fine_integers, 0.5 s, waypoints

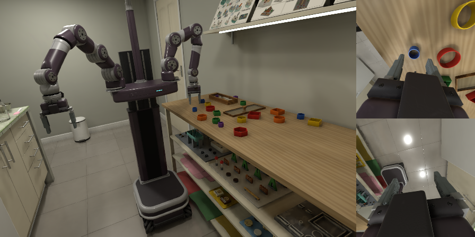R 425 -470 189, 0 0 -100, 0 -100 0, 94. L 66 355 71, 0 -1 -100, 47 88 -1, 59. Base. Camera 1401 -271 478, -89 32 -33, 37 92 -10
42502,-47028,18942,-31407,0,24,9400,6613,35489,7128,7562,30468,-116,5948,0,0,0

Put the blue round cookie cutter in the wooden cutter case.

42516,-47037,18927,-31406,0,17,9400,6221,35161,2958,7648,30458,-47,4573,-5,29,-10
